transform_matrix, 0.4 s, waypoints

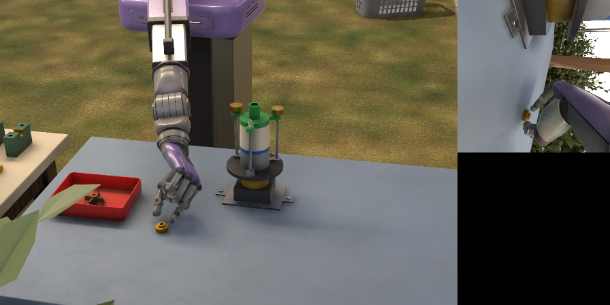R 710 270 825, 73 -26 -63, 33 94 0, 8, tips 15 28 122, 15 67 123, 6 37 87, -9 32 78, -18 32 70. Base. Camera 1735 777 1561, -83 -30 -47, -33 94 -2
matrix: -0.594 0.333 0.733 0.710 0.208 0.943 -0.260 0.270 -0.777 -0.002 -0.629 0.825; gripper: 0.008; thumb: 0.015 0.028 0.122; index: 0.015 0.067 0.123; middle: 0.006 0.037 0.087; ring: -0.009 0.032 0.078; little: -0.018 0.032 0.070
base: 0.000 0.000 0.000

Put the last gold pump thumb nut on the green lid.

gripper: 0.019; thumb: 0.015 0.022 0.122; index: 0.015 0.074 0.123; little: -0.018 0.032 0.071
